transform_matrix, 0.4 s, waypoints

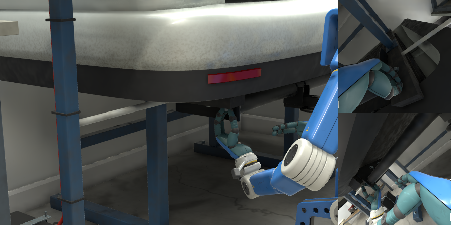R 346 47 97, 12 99 0, 99 -12 0, 96, tips 15 -12 123, 21 106 124, 4 106 125. L 450 245 187, 0 1 100, -97 23 0, 6, tips 15 -36 123, 23 -58 125, 6 -55 124. Base. Camera -427 1580 547, 62 -75 -22, -78 -63 -2
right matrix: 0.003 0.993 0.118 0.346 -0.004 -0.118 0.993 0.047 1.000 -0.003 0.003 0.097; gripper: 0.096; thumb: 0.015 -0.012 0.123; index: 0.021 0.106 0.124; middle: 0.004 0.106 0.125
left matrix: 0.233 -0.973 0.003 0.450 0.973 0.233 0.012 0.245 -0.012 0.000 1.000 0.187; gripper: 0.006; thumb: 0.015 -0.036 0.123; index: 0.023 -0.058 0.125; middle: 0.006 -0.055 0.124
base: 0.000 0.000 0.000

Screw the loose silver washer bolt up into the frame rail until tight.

right matrix: 0.004 0.993 0.118 0.346 -0.005 -0.118 0.993 0.047 1.000 -0.004 0.005 0.097; index: 0.021 0.106 0.125
left matrix: -0.691 -0.722 0.003 0.453 0.722 -0.691 0.016 0.246 -0.010 0.013 1.000 0.187; gripper: 0.000; thumb: 0.017 -0.054 0.116; index: 0.022 -0.050 0.122; middle: 0.006 -0.050 0.121
